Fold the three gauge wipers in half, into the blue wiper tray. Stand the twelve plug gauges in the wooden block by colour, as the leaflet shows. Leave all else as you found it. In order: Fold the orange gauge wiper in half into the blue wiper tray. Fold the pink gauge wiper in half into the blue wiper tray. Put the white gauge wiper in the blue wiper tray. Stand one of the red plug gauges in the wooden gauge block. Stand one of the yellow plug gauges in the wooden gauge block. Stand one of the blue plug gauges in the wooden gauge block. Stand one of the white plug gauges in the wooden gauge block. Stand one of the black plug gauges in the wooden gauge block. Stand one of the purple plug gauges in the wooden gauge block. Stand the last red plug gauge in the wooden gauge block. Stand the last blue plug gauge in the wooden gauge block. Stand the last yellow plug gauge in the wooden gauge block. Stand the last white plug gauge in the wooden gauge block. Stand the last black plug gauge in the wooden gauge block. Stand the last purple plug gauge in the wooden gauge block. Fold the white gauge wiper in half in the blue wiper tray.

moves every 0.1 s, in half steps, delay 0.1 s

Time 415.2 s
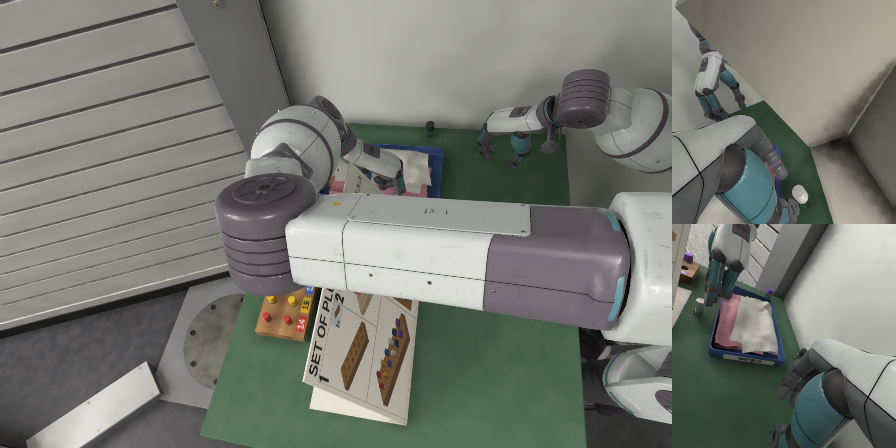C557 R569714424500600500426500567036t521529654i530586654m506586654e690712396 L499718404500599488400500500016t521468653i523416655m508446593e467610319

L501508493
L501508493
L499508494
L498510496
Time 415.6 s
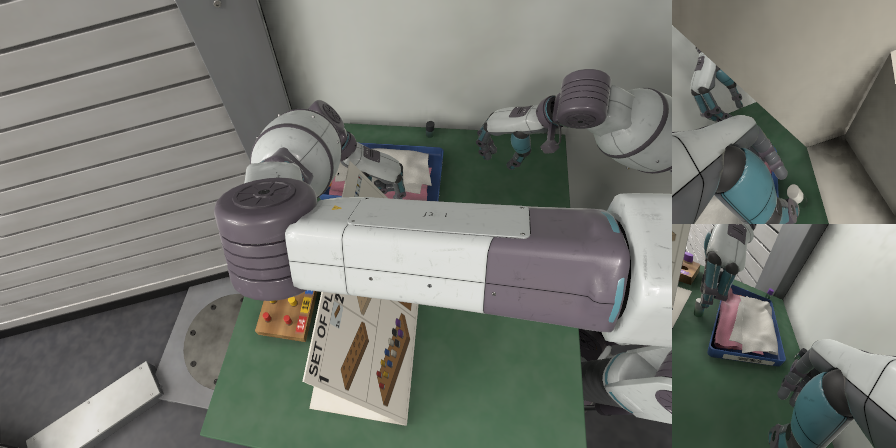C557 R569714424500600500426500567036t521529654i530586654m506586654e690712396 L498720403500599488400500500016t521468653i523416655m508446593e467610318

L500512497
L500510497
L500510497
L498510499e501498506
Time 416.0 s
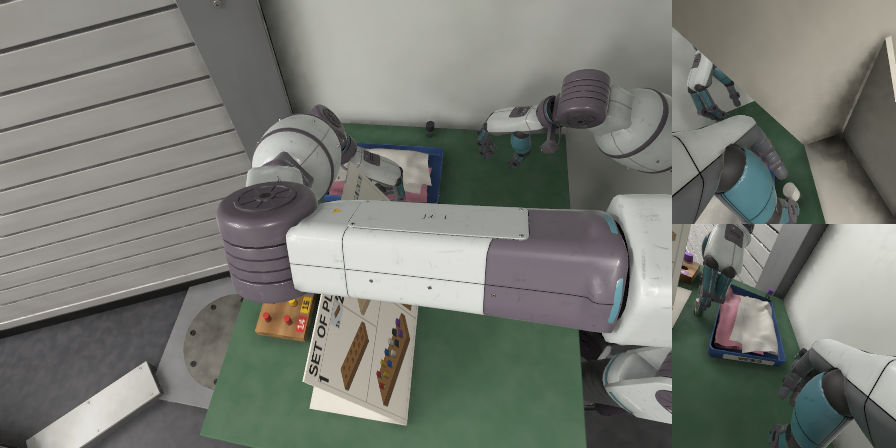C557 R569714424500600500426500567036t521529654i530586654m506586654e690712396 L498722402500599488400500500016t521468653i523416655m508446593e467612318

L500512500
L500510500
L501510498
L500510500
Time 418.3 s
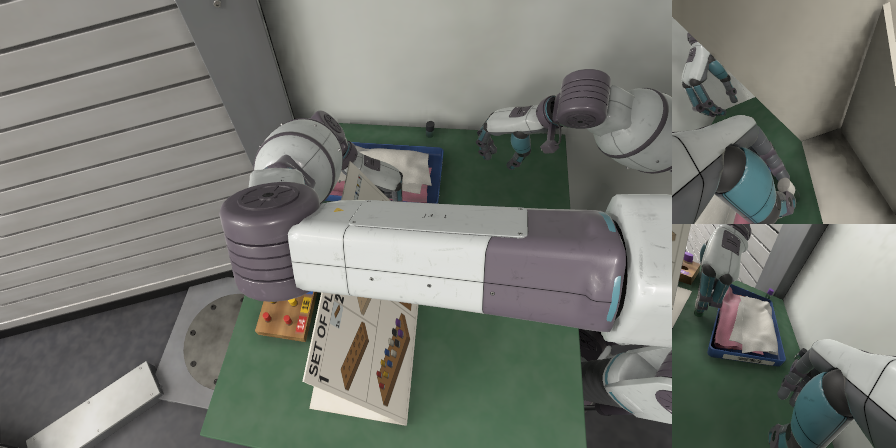C557 R569714424500600500426500567036t521529654i530586654m506586654e690712396 L498725402500599488400500500002t521458653i525425655m508446587e468613319

Lm500500496
hold
Lt504477492m500500496
hold
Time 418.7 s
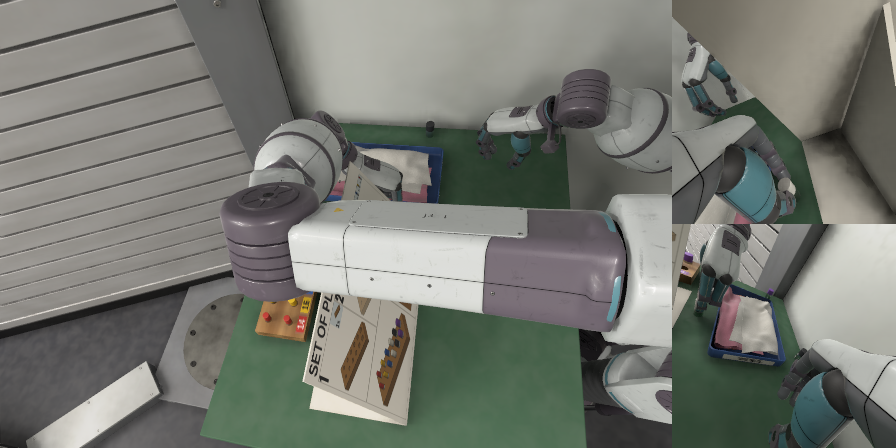C557 R569714424500600500426500567036t521529654i530586654m506586654e690712396 L498725402500599488400500500002t521458653i525425655m508446583e468613319

hold
L500486503m500498498
L501472506
L500456516
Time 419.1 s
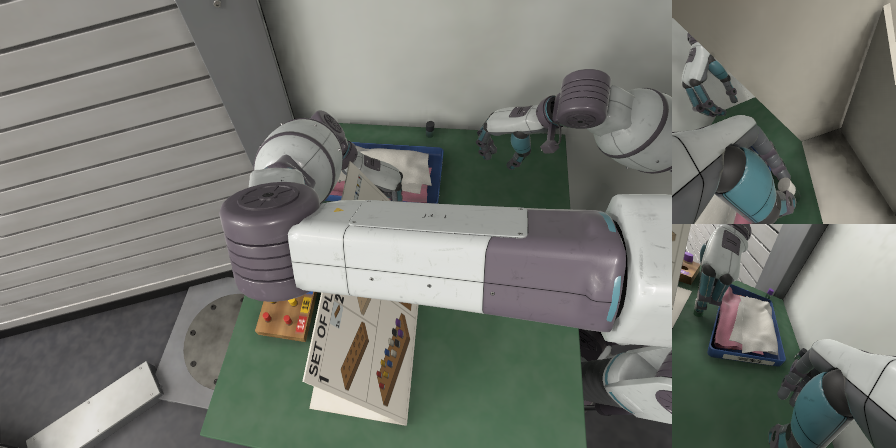C557 R569714424500600500426500567036t521529654i530586654m506586654e690712396 L498725402500599488400500500002t521458653i525425655m508446580e468613319

L500450526e500472513
L498448542e505472529
L490454551e509478537
L472466552
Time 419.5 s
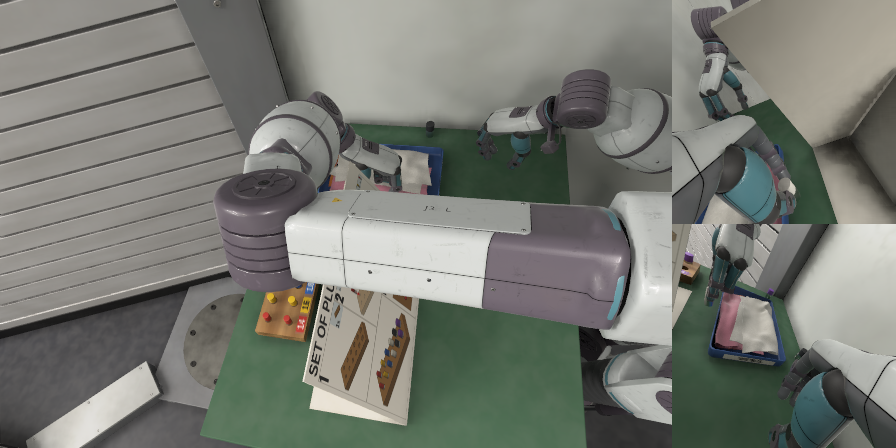C557 R569714424500600500426500567036t521529654i530586654m506586654e690712396 L498715407500599488400500500003t521458653i525425655m508444579e468608322

L451478545t505477492
L437486537500500503500
L432490530e509502530
L430494521e509502527
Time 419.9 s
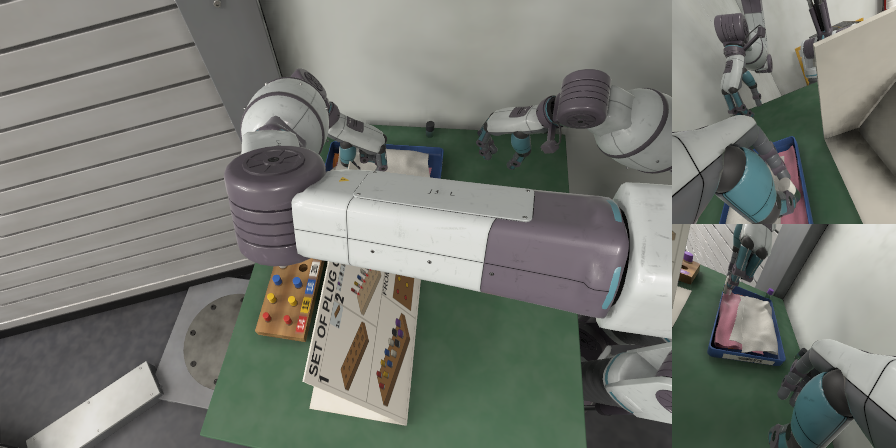C557 R569714424500600500426500567036t521529654i530586654m506586654e690712396 L488709418500599488400500500003t521458653i525425655m508444579e470608330

L428496514500498500500e508506522
L425498504500496500500e506508512
L424500496500494503500e503508505
L426500487500492503500e500508497
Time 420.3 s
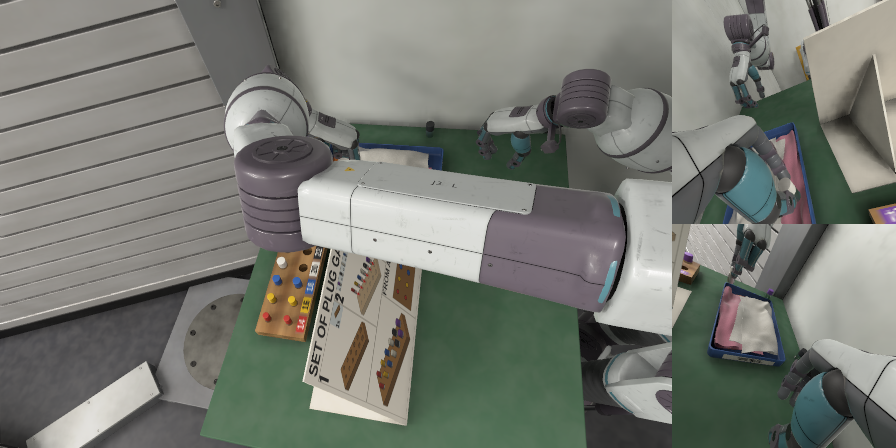C557 R569714424500600500426500567036t521529654i530586654m506586654e690712396 L472708420501599488400501498003t521458653i525425655m508444579e471610333

L431496478502490501500e497504488
L444500461500484500500e487500464
L457500445499480502500t506477492e479492437
L472502432499476502500e475490416
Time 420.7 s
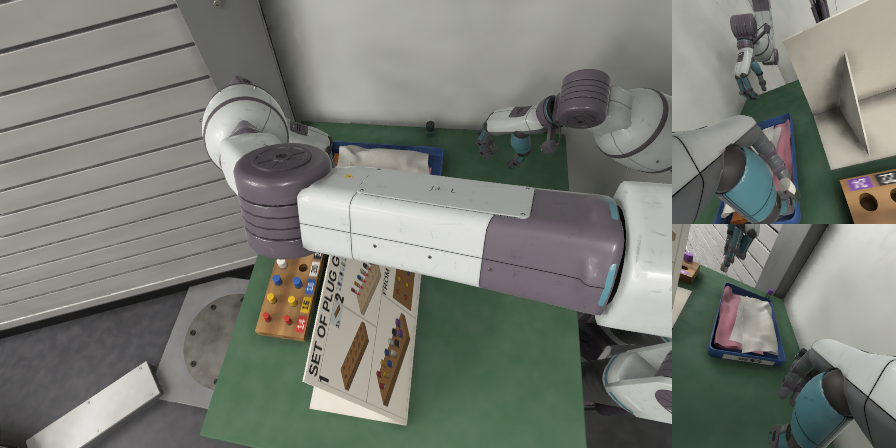C557 R569714424500600500426500567036t521529654i530586654m506586654e690712396 L460708415502599488400500490003t521458653i525425655m508444579e470610330

L479500427502472501500e475486403
L482496427503472500500e480486400
L484504424501472498500e485492404
L485504426501474498500e488494406
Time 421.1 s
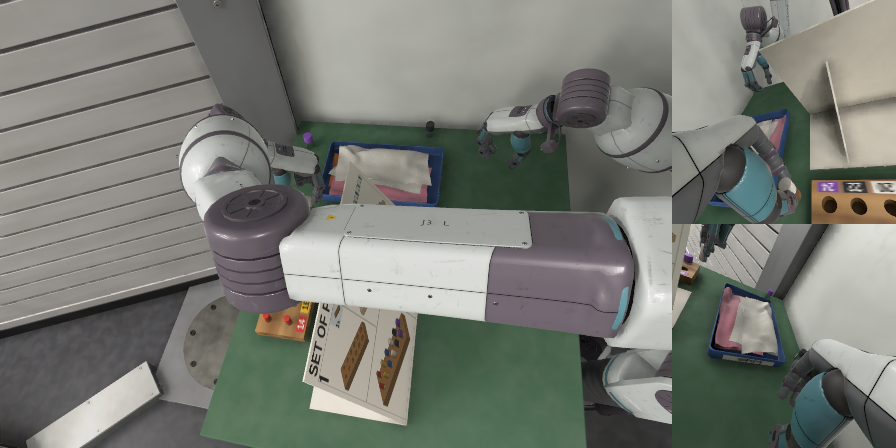C557 R568714424500600500426500567036t521529654i530586654m506586654e690712396 L455708401503599489404499472003t523458653i525425655m508444579e466608312

L483502428501478498500e491492411
L485504426501482498500e496494418
L486504425501486498500e500496423
L485502426500490500500e503494428
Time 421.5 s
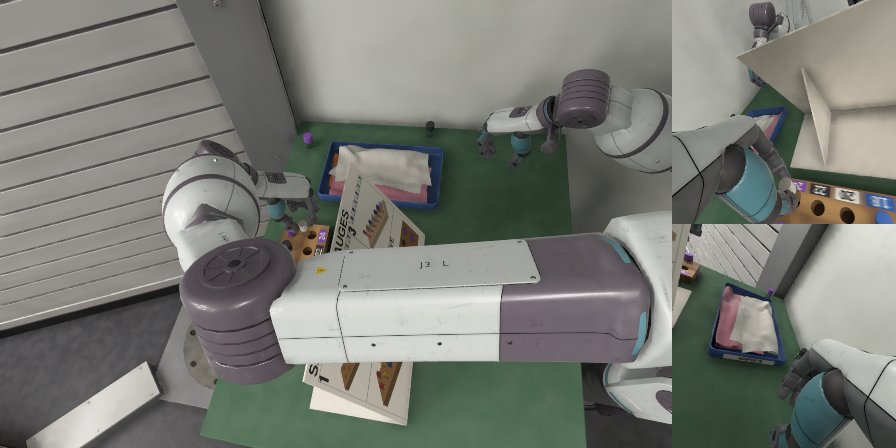C557 R569714424500600500426500567036t521529654i530586654m506586654e690712396 L452709385505599490410500457003t523458653i525425655m508444579e464606293

L488512429498492499500e503500438
L491524447498494499500e502508458
L494532469500496500500e502512478
L497534488500498500500e501514498
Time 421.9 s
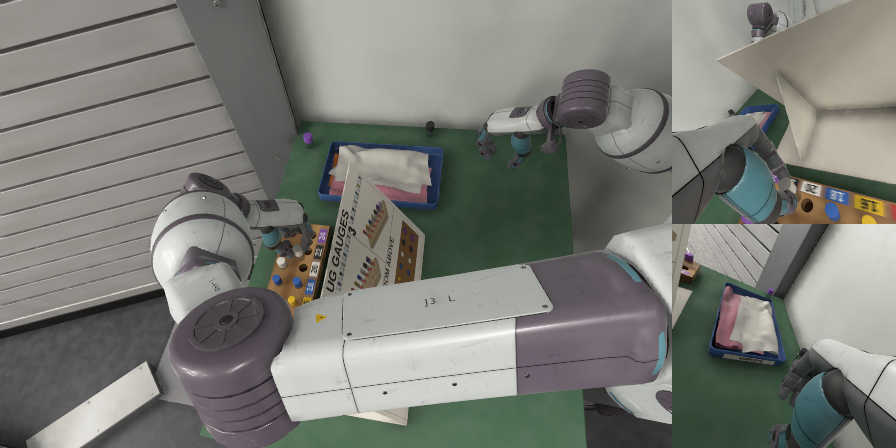C557 R569714424500600500426500567036t521529654i530586654m506586654e690712396 L450711371506599490413500451003t523458653i525425655m508444579e465606280

L498528496
L500514500
hold
hold
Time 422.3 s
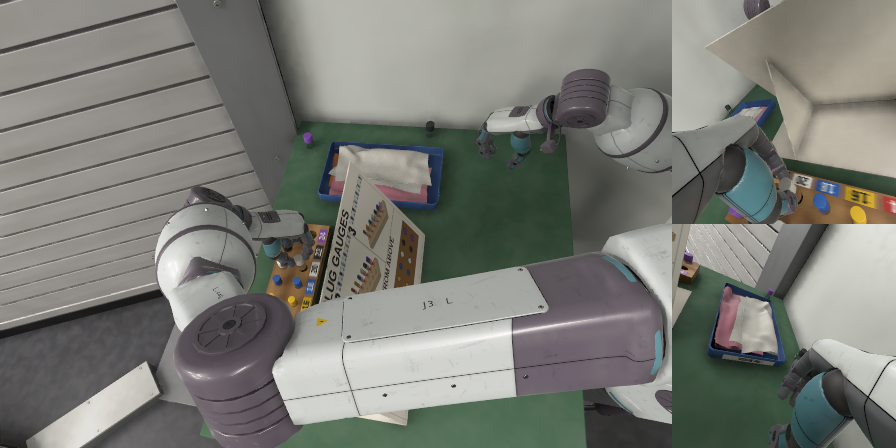C557 R568714424500600500426500567036t521529654i530586654m506586654e690712396 L449717370506599490413501450003t523458653i525425655m508444579e465609280

L500500500
hold
L500502503
L500504503
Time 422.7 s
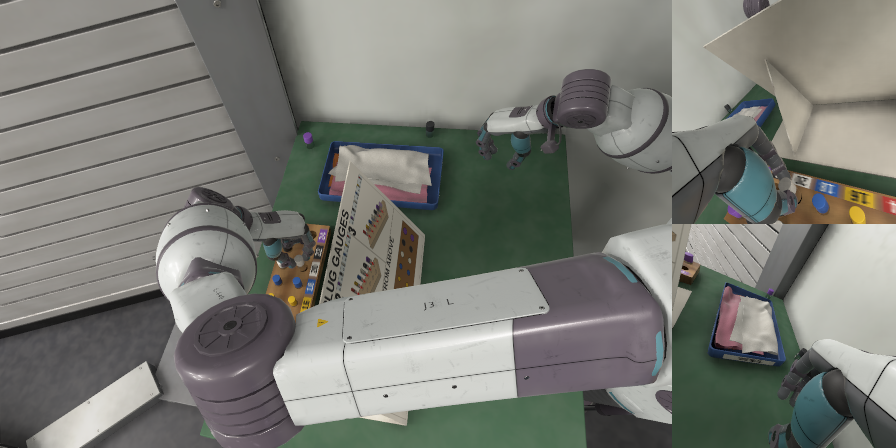C557 R569714424500600500426500567036t521529654i530586654m506586654e690712396 L449717370506599490413501450003t523458653i525425655m508444579e465609280

hold
L500504500
L500504500
hold
